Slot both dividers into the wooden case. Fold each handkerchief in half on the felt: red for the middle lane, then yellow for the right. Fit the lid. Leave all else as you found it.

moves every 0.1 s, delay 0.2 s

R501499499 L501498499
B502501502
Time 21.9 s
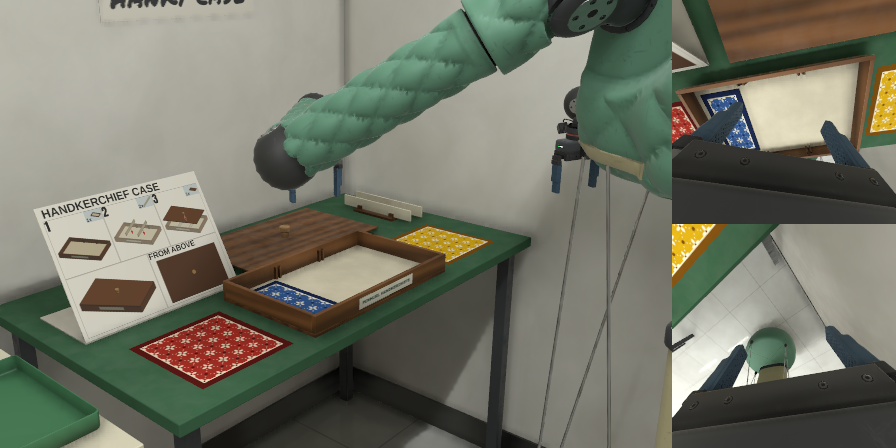C518 R647627713500600500590500544110e742616642 L482628698500600500590500544110e476570571

B505505508
B511510516
B516516524
B521521533
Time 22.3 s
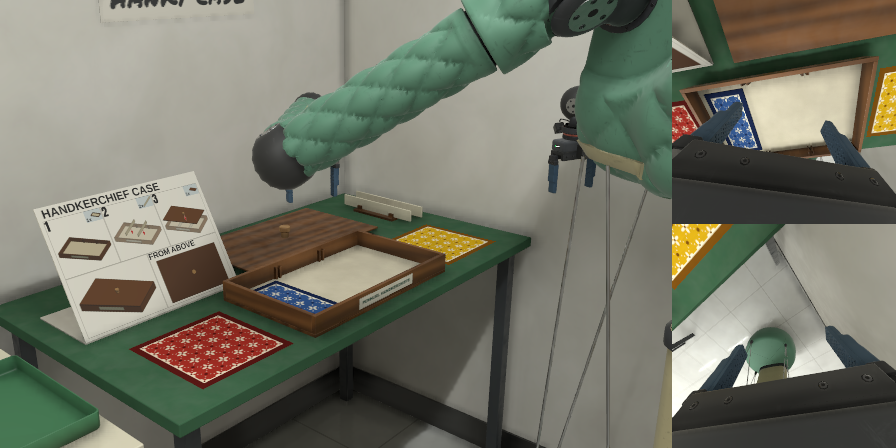C518 R644627713500600500589500545110e740616643 L479627696500600500589500545110e475570570

B526525540
B529528545
B533532550
B534534553
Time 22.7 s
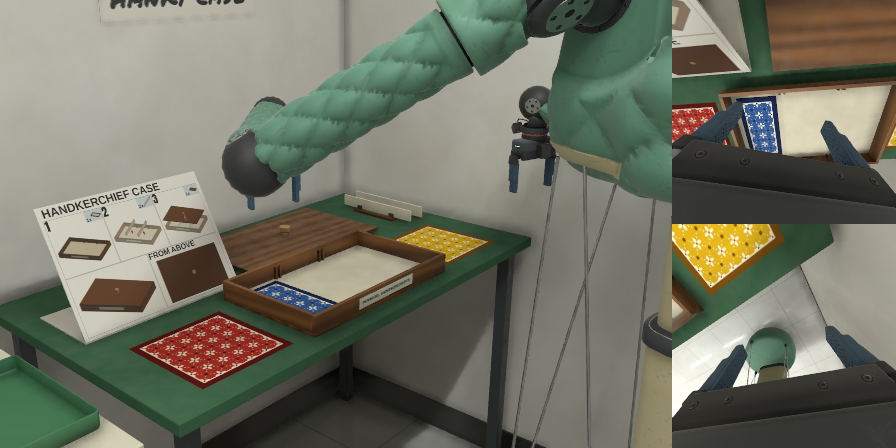C518 R616627716500600500584500554110e721616655 L453628683500600500584500554110e464570559

B535536555
B535535554
B534534552
B532532550
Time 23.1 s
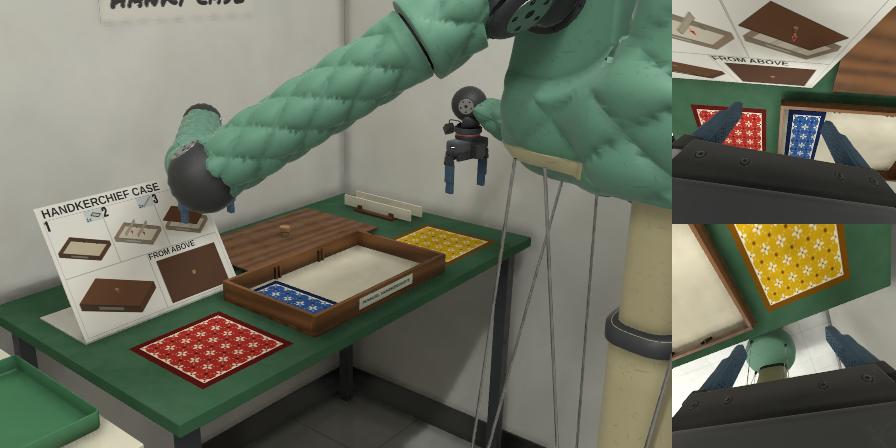C518 R573627715500600500575500566110e688616670 L417628658500600500575500566110e446570537

B529529545
B526526540
B522521534
B516516525
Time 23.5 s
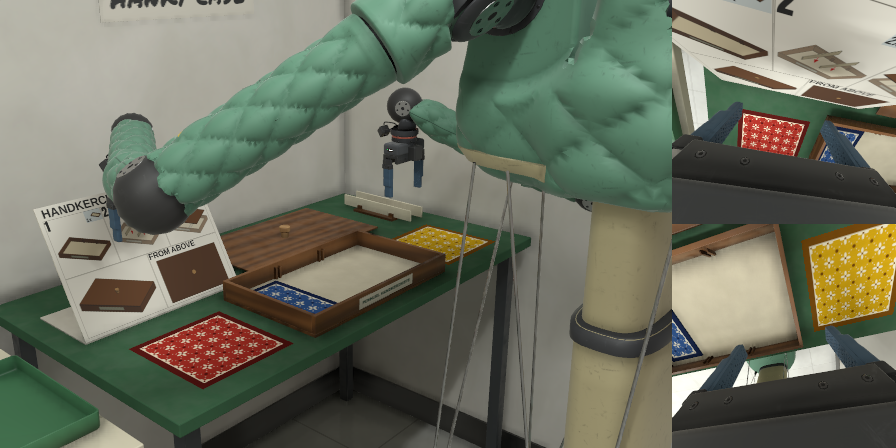C518 R538627709501600500567500574110e653616679 L391628634501600500567500574110e433570514

B512511518
B506505508
hold
hold
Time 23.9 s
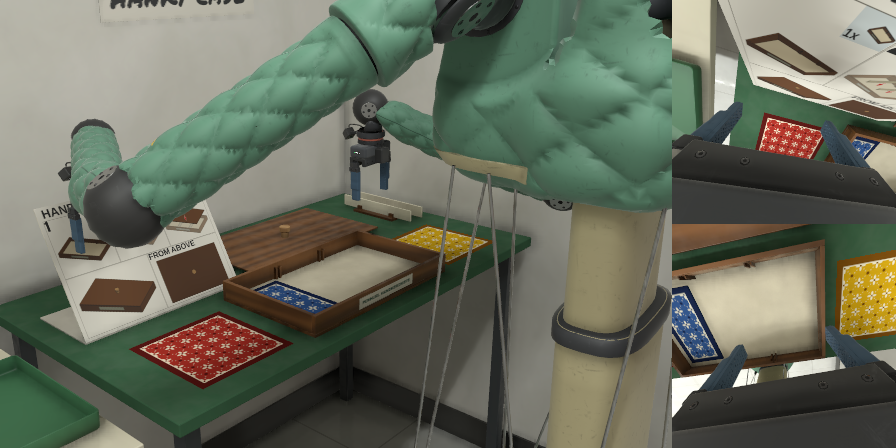C518 R516627703500600500561500580110e634616683 L375628616501600500561500580110e427570500

hold
hold
hold
R502502510e502491515 L500499500
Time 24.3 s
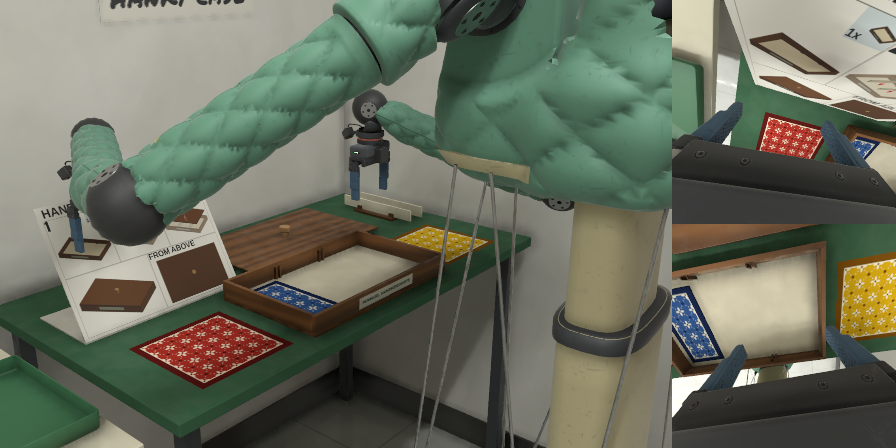C518 R516627704500600500560500580110e633616683 L376627616500600500560500580110e427570500

R506506523e510481530
R510510538500501500500e518467548
R511513546e520459554
R512513552500502501500e515465542
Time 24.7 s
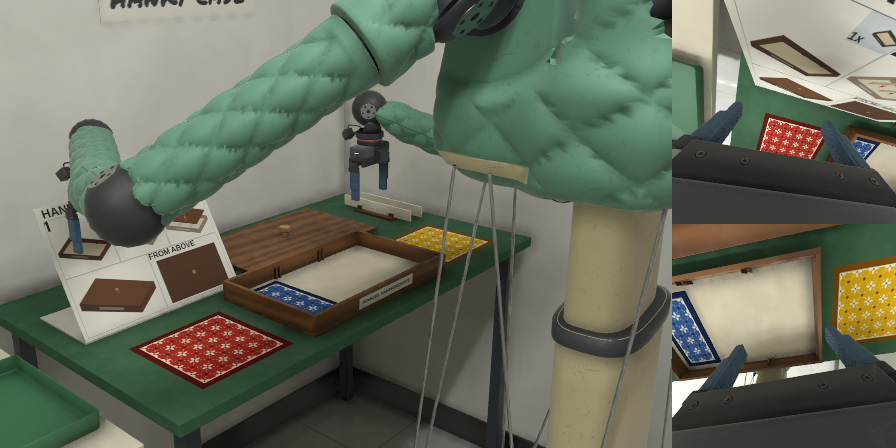C518 R517629709501600500560500580110e635613688 L375628616500600500560500580110e427570500

R512513552
R511514550
R511513551500501500493
R510513550
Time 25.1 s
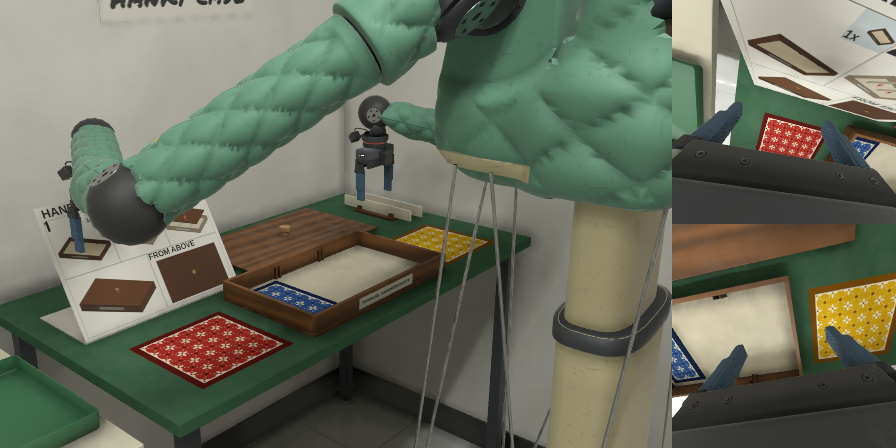C518 R521635730500600500562500578110e643599704 L376628617500600500560500580110e427570500

R510513551501501500491
R511514552501502500500 L501499499
R511514550501502500489
R511513550
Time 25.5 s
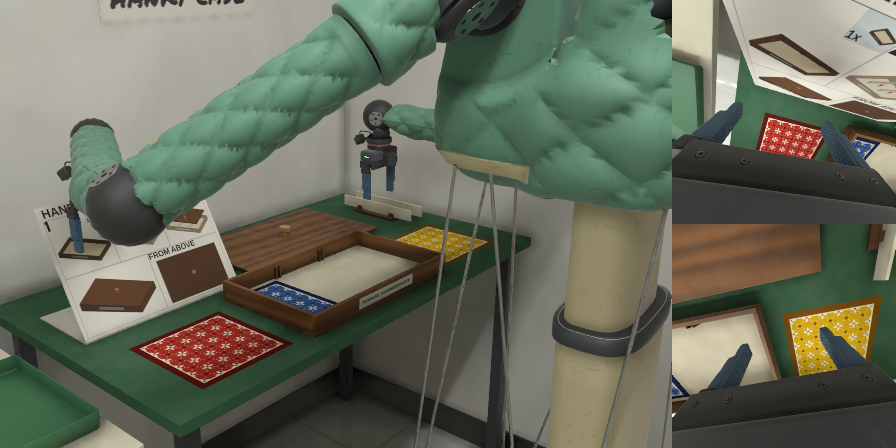C518 R525641752501600500563500578096e644595709 L375628616500600500560500580110e427570500

R510512550501501501486
R511513550
R511513551501501500485
R510513549501501500500
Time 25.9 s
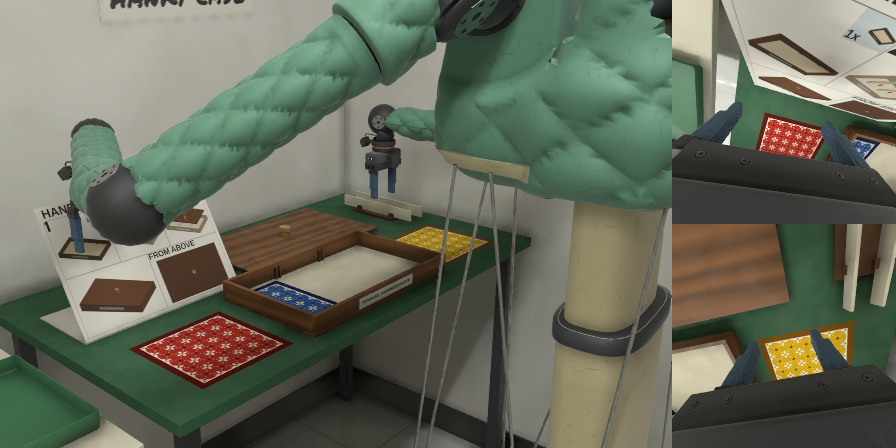C518 R528647770500600500565500576071e642592713 L376628616500600500560500580110e427570500

R510513549501501500486
R510513548501501500500
R510511546501501500493
R507508536501501500500
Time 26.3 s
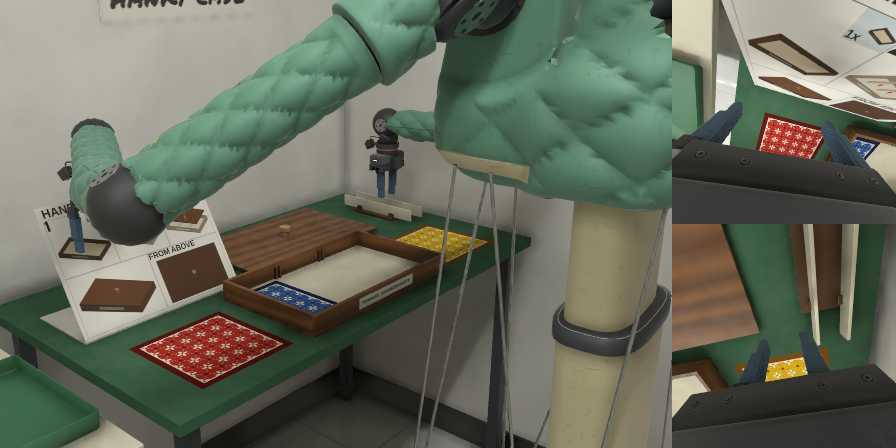C518 R533654794500600500566500575042e636589718 L376628616500600500560500580110e427570500

R505505525
R502502511
R501499503
hold
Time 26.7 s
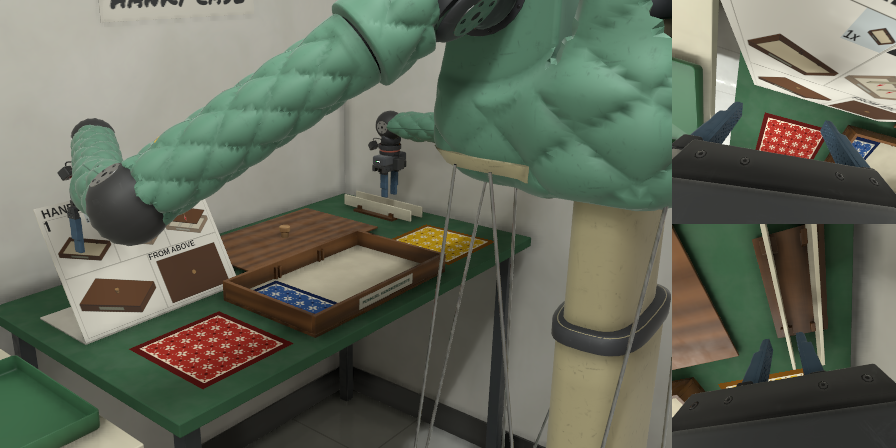C518 R535658807500600500567500575035e628586722 L376628617500600500560500580110e427570500

hold
hold
hold
R500498498
R499497497
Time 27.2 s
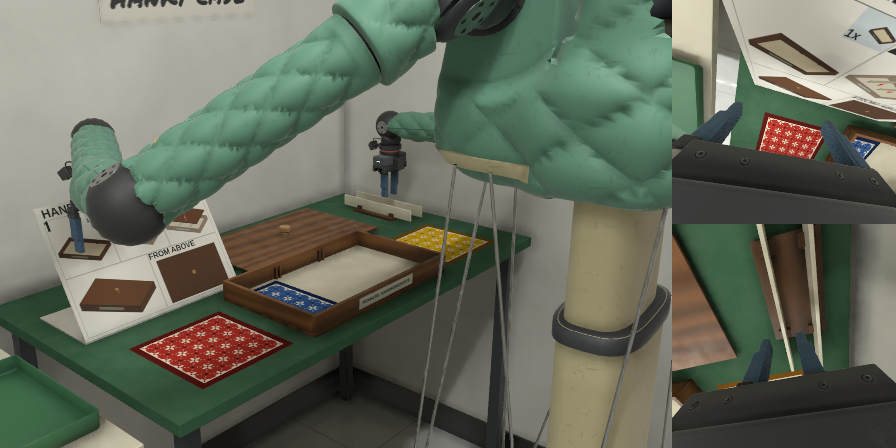C518 R535658809500600500567500575035e628586722 L376628616500600500560500580110e427570500

hold
R500497498
hold
hold
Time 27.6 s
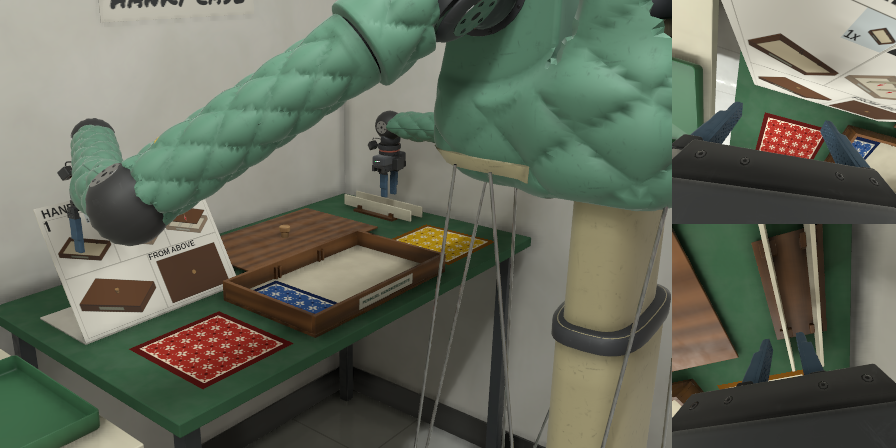C518 R535658808500600500567500575035e628586722 L376628616500600500560500580110e427570500

R494499505500501500500
R487502512
R481506518500502500500
R481511519500502500500
R485517513
